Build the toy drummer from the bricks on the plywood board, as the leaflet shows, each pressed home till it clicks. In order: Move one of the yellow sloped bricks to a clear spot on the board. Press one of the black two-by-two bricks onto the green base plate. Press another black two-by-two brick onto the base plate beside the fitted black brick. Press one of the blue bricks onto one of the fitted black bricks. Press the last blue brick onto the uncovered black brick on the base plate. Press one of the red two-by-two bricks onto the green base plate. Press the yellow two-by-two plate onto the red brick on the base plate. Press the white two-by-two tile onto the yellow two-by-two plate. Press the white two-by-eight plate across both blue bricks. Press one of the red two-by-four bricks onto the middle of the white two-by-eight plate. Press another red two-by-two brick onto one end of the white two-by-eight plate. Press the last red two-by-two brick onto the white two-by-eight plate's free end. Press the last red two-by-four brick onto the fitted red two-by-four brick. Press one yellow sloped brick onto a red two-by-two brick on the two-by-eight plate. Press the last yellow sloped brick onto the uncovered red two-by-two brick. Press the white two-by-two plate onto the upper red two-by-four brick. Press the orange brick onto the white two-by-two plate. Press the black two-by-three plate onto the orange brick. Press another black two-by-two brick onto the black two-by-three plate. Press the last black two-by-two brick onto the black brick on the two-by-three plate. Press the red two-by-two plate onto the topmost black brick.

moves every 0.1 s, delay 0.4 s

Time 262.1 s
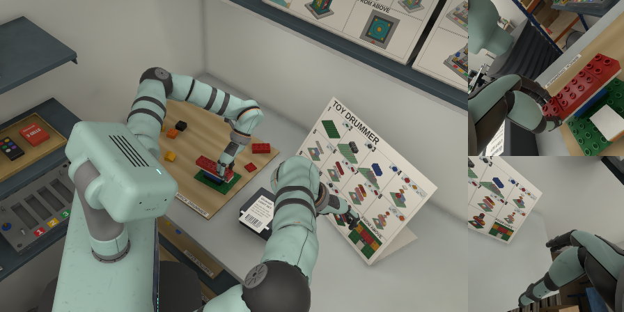C547 R551703391500600500599500511081t513490603i518589604m503590605e513639317 L493764482500600500556500583026t513480604i519442605m504442605e444688494

L499504499
L499506499
hold
L499505500
hold
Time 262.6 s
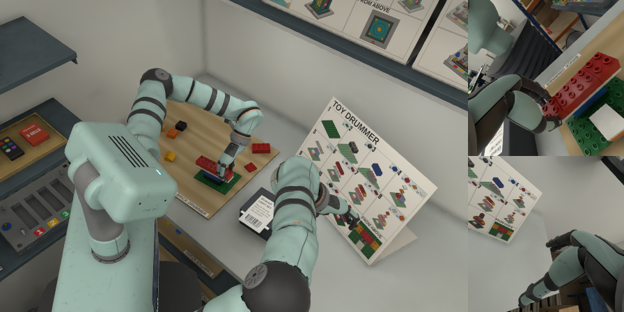C547 R551703391500600500599500511081t513490603i518589604m503590605e513639318 L493765482500600500556500583026t513481604i519442605m504442605e444688494

hold
L499501500
L499498500t502482495i499510497m500506498
L499498499t501494499i500504499m500502499
L499498499t500501500i500499500m500500499
Lt500502500m500499500
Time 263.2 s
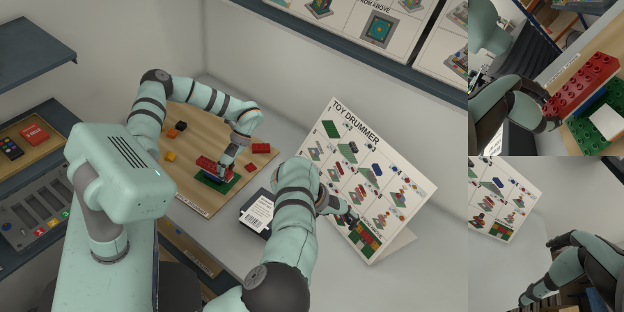C547 R551703391500600500599500511081t513490603i518589604m503590605e513639318 L493765482500600500556500583026t513481604i519443605m504442605e444689494

Lt500502500i500499500m500499500
L499498499t500502500i500498500m500498500
L499497499t500505500i500494500m500495500
L499496499m500494500
L499492499t500501500i499498500m500497500
